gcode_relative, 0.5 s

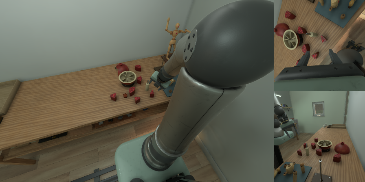R 394 -140 200, 38 4 -92, -74 -58 -33, 66. Camera 3 126 736, 57 -20 -79, -33 -94 0

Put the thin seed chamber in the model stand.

G91 G1 X13.2 Y56.9 Z-36.6 A-8.9 B2.3 C18.5 S65.9
